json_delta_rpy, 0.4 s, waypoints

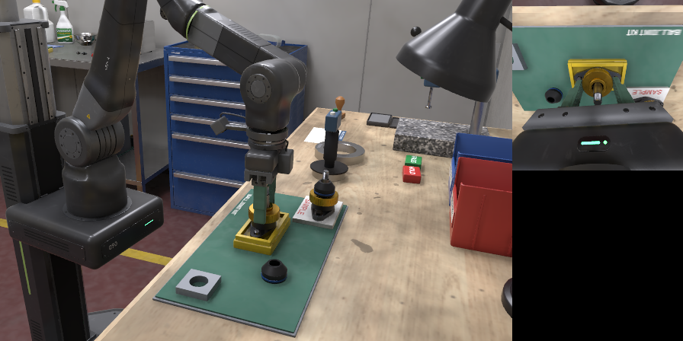R 565 -82 64, 0 0 -100, -22 97 0, 55. Camera 904 -777 457, -42 82 -38, 88 47 3

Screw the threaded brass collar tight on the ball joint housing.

{"arm": {"position": {"x": -0.4, "y": 0.3, "z": -0.4}, "rotation": {"roll": 0.0, "pitch": 0.2, "yaw": -5.4}, "grip": 0.64}}
